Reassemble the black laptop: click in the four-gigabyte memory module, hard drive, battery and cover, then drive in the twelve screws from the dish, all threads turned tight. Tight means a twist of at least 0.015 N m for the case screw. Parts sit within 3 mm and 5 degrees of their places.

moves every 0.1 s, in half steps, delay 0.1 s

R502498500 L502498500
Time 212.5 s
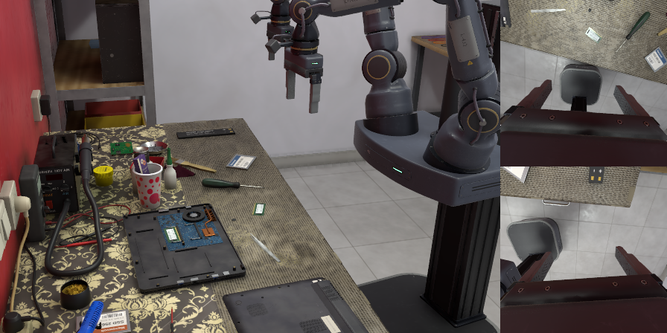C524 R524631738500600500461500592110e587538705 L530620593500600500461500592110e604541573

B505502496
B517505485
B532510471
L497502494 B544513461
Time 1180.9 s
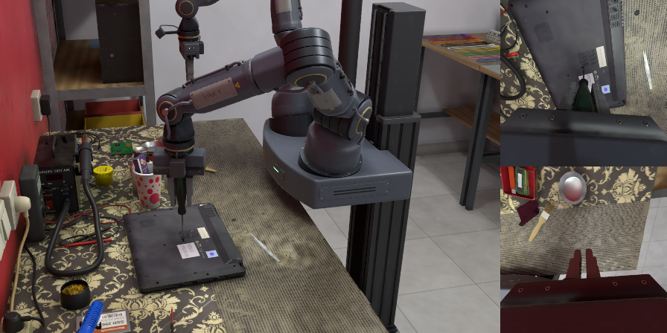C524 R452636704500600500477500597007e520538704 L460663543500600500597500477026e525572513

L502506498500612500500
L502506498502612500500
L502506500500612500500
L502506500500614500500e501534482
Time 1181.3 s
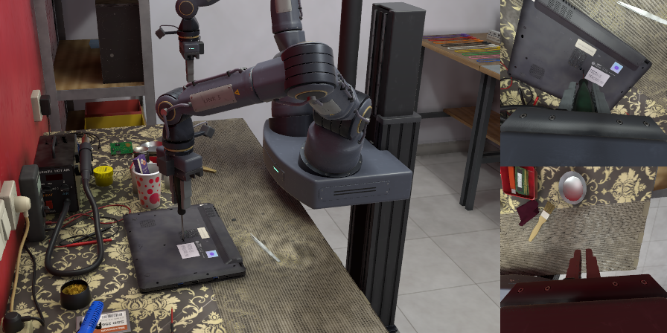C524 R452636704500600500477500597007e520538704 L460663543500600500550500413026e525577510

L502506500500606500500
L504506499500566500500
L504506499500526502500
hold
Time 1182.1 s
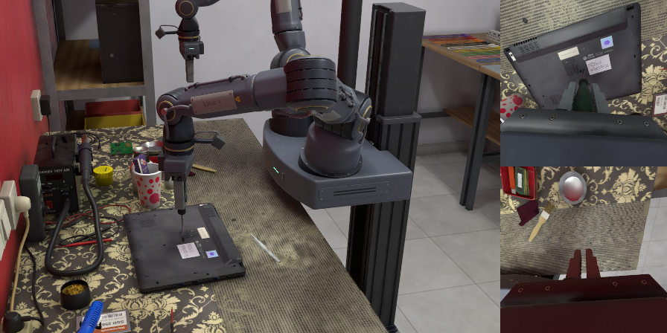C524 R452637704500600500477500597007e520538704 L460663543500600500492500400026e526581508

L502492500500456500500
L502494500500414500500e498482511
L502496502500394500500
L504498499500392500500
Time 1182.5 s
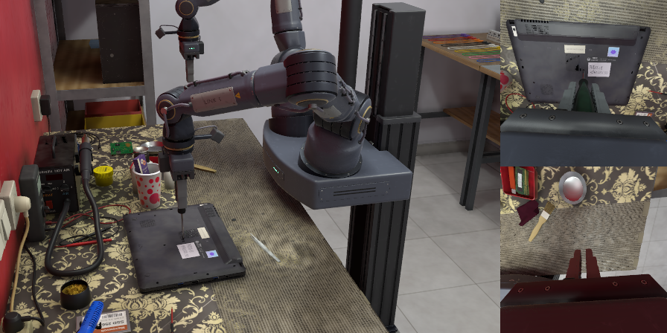C524 R452636704500600500477500597007e520538704 L460662543500600500543500410026e526577510

L502498502500390500500e496476515
L502498500500390500500
L502498500500392500500
L502498502500392500500e497476519
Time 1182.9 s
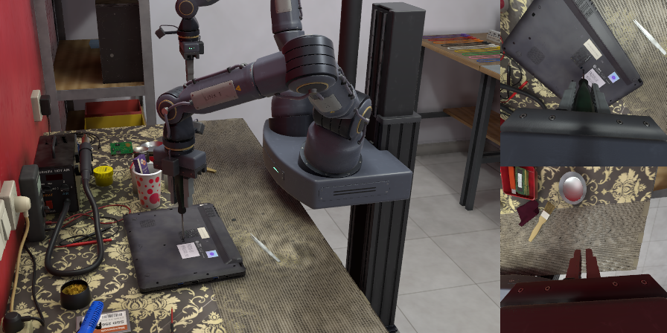C524 R452636704500600500477500597007e520538704 L460662543500600500595500469026e525571513

L504498501500390500500
L504498501500390500500
L502498502500390500500e495480517
L502498500500390500500
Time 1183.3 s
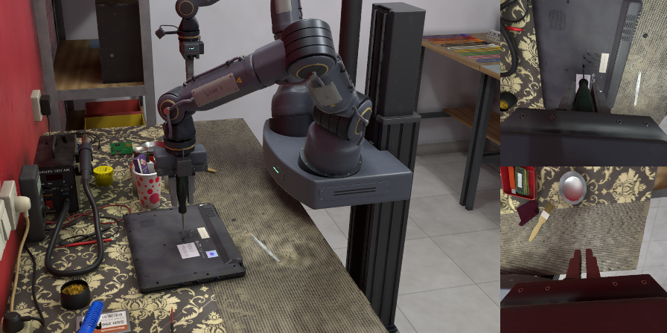C524 R452636704500600500477500597007e520538704 L461662543500600500588500548026e525566518

L502500502500390500500
L502500502500390500500
L500498502500392500500e493484519
L500498500500390500500
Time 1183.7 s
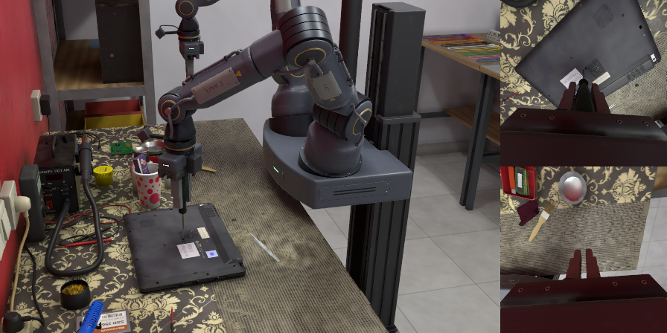C524 R452636704500600500477500597007e520538704 L461662544500600500525500597026e524562522

L502498500500392500500
L502498502500392500500e493486519
L500498502500392500500
L500498502500392500500
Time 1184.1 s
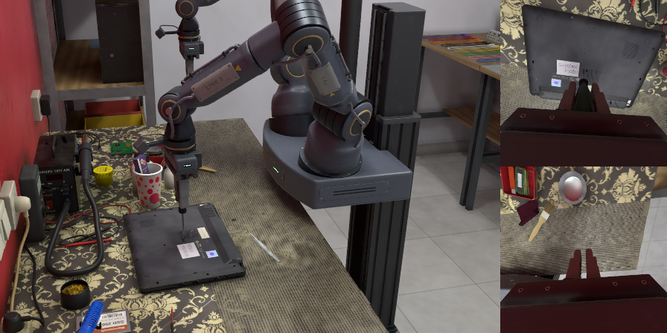C524 R452636704500600500477500597007e520538704 L460662544500600500447500585026e522558527

L500498500500390500500
L502498500500392500500e493488519
L500498500500390500500
L500498500500390500500
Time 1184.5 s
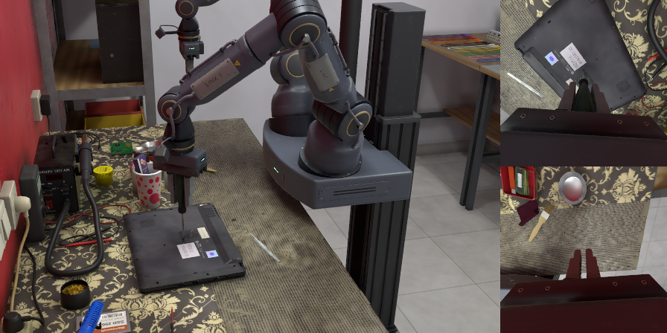C524 R452636704500600500477500597007e520538704 L460662544500600500404500529026e521556530

L502498500498392500500
L502498500498390500500e493490519
L502498500500392500500
L502500498500400502500
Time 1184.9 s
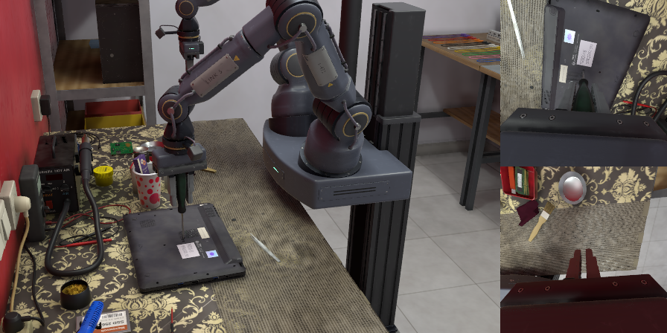C524 R452636704500600500477500597007e520538704 L460662543501600500419500441026e519552536

L500502500500438502500
L502506500500476500500
L502506500
L502504500500508500500
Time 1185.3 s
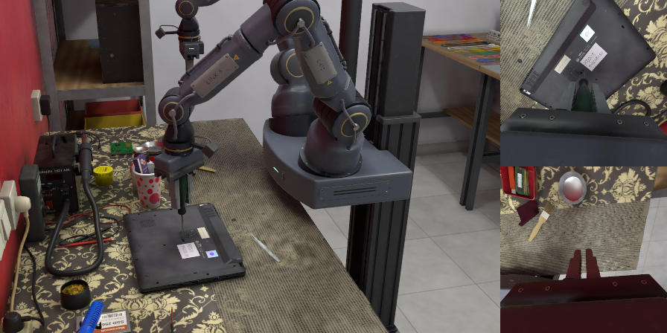C524 R452636704500600500477500597007e520538704 L460663543500600500439500421026e518552538

L502506502500546500500
L502506502500586500500
L502506502500608500500e506516473
L504506499500612500500
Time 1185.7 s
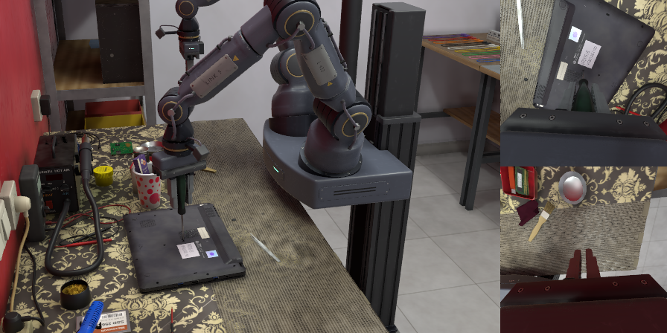C524 R452637704500600500477500597007e520538704 L460663544500600499408500462026e519553535

L504506499502612500500
L504506499502610500500
L504506499500610500500e506518473
L504506501500610500500
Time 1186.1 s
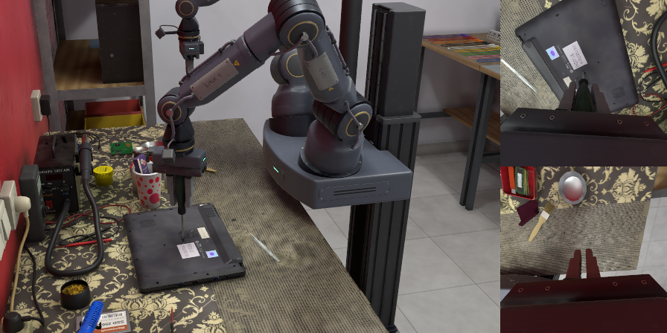C524 R452636704500600500477500597007e520538704 L460663544500600500409500541026e521556530

L504506499500612500500
L504506499500612500500
L504506499500612500500e505524471
L504506499500612500500
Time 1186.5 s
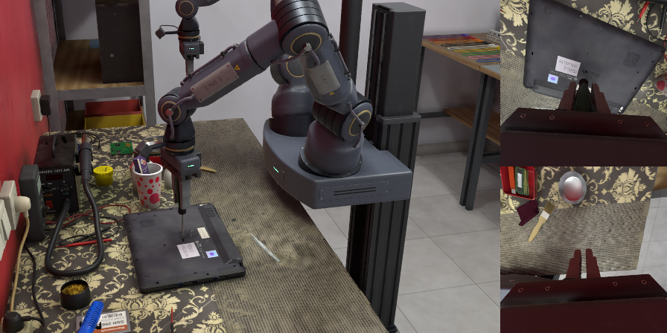C524 R452637704500600500477500597007e520538704 L460663544500600500468500595026e522560525

L504506497500610500500
L504506497500612500500
L504506497500610500500e504526473
L504506497500610500500
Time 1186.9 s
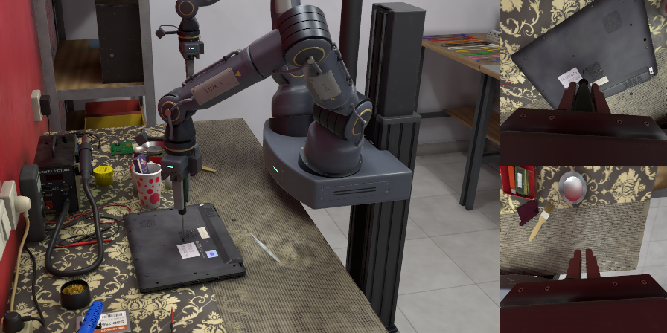C524 R452636704500600500477500597007e520538704 L460663544500600500547500588026e524564520

L502506498500610500500
L502506498500612500500
L502506498500612500500e502530475
L502506498500612500500
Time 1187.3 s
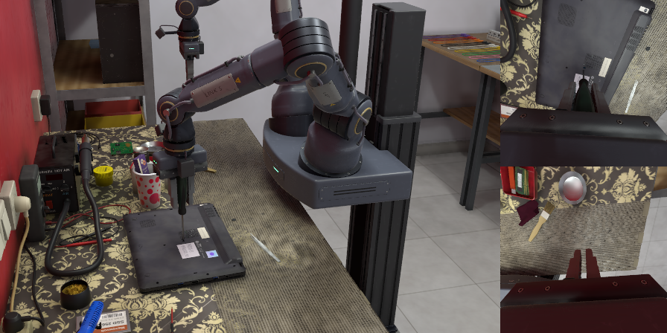C524 R452636704500600500477500597007e520538704 L460663543500600500593500537026e524567517

L502506500500612500500
L502506500500610500500e502530477
L502506500500614500500
L502506498500610500500
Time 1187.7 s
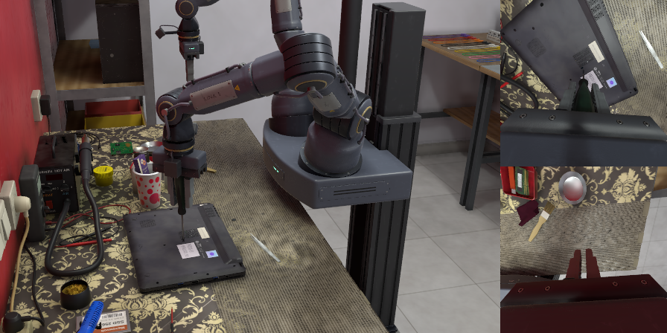C524 R452636704500600500477500597007e520538704 L460663543500600500586499449026e525574512

L502506500500612500500e503534479
L502506500500614500500
L502506500502612500500
L502506500502602500500
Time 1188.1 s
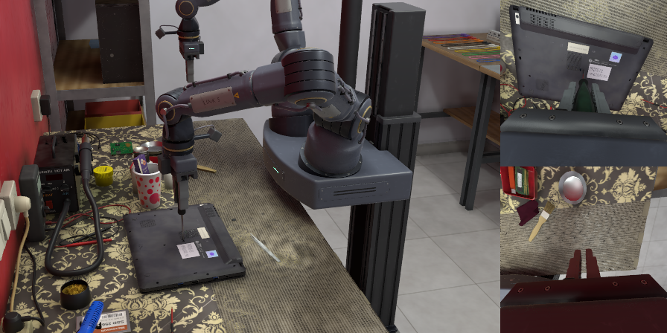C524 R452636704500600500477500597007e520538704 L460663543500600500521500402026e525579509

L502506500500566500500e502522488
hold
L504506497500506500500
hold
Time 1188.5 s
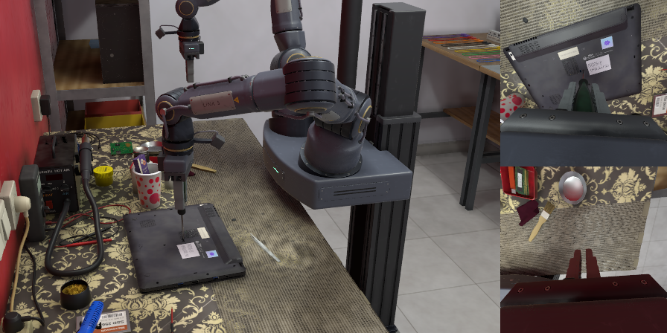C524 R452636704500600500477500597007e520538704 L460663543500600500492500400026e525582507

hold
hold
L502500500
L502494500500494500500
L504492499500456500500
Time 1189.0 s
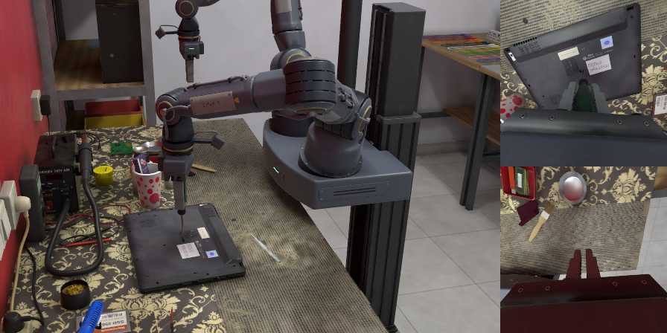C524 R452637704500600500477500597007e520538704 L460663543500600500494500400026e526581507

L504494499500414500500
L502498500500394500500e498476512
L502498500498392500500
L502498500498392500500e498476514
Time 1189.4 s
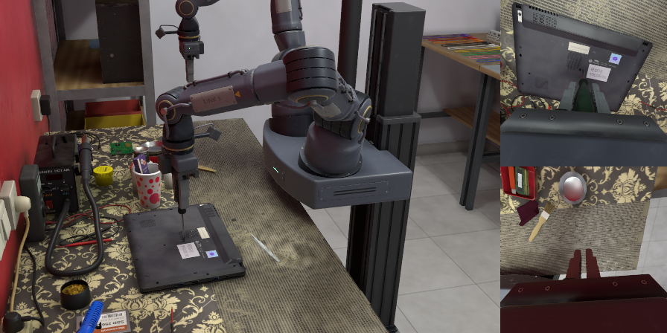C524 R452636704500600500477500597007e520538704 L460662543501600500560500420026e525576510

L502498502500390500500
L502498502500390502500
L502498500498392500500e499476516
L504498499500390500500
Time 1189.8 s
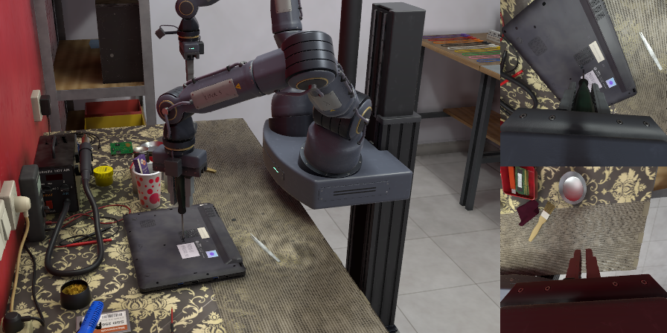C524 R452636704500600500477500597007e520538704 L460662543500600500599500489026e525570514

L502498502500392500500
L502498502500390500500
L502498502500390500500e495480517
L502498502500390500500
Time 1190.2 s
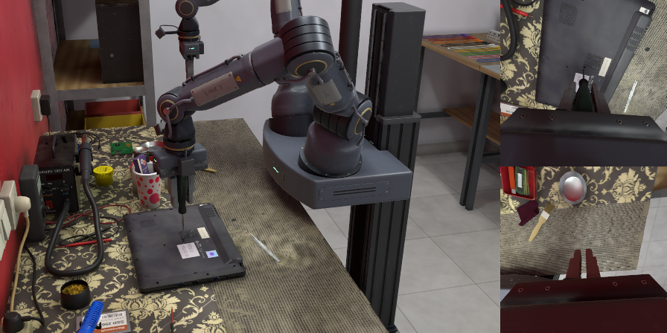C524 R452636704500600500477500597007e520538704 L461662543500600500577500564026e524565519

L502498502500390500500
L500498502500390500500e495484521
L502498502500388500500
L502498500500392500500
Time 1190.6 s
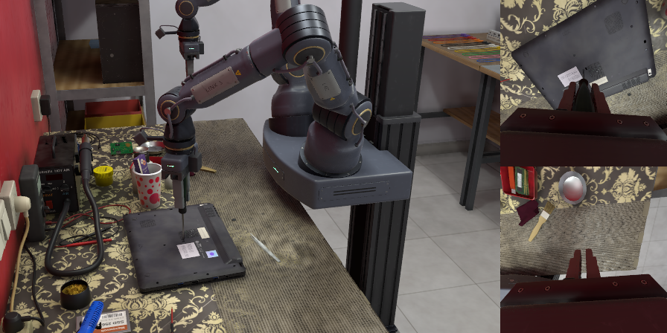C524 R452637704500600500477500597007e520538704 L461662544500600500504500600026e523561523

L500498502500394500500
L500498502500390500500e491486518
L500498500498392500500
L502500500500390500500
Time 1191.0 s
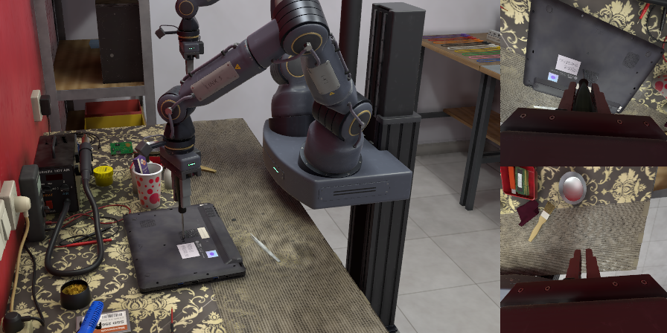C524 R452636704500600500477500597007e520538704 L460662544500600500430500572026e522557528

L500500502500392500500
L500498500500392500500e495490519
L500498500498390500500
L502498498498392500500
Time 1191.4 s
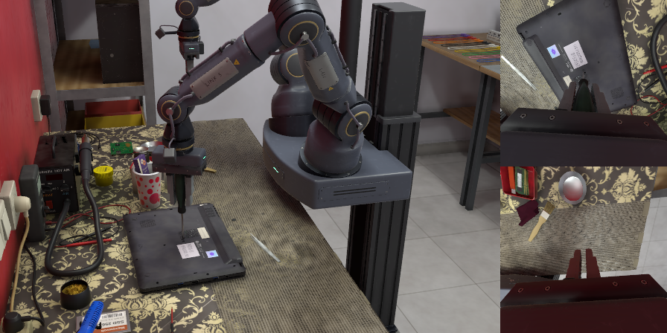C524 R452637704500600500477500597007e520538704 L460662544501600500400501499026e520555533

L502498500500392502500
L502498500500392502500e495490517
L502498500500396500500
L500502500500438500500
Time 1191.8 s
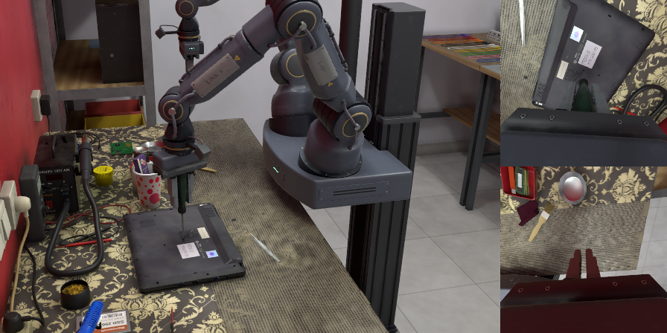C524 R452636704500600500477500597007e520538704 L460662543500600500431500428026e519552537

L502506500500476500500
L504506499
L502504500500508500500
L502506500500546500500
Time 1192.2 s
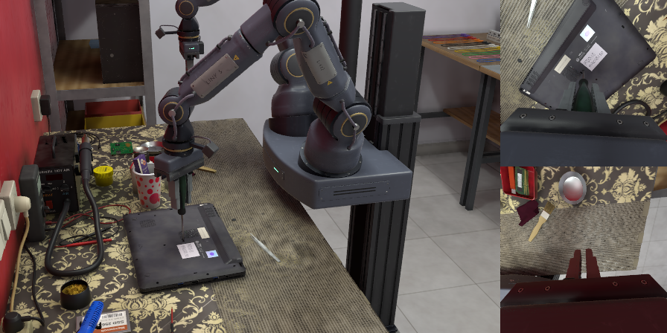C524 R452636704500600500477500597007e520538704 L460663543500600500438500421026e518552538

L502506502500586500500
L504506501500606500500
L504506501500612500500e507518470
L504506499500614500500
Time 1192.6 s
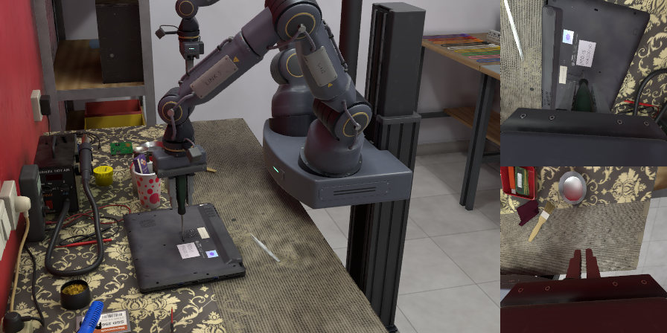C524 R452637704500600500477500597007e520538704 L460663544500600499402500482026e520554534

L504506499502610500500
L504506499500612500500
L504506499500612500500
L504506499500610500500e503522471
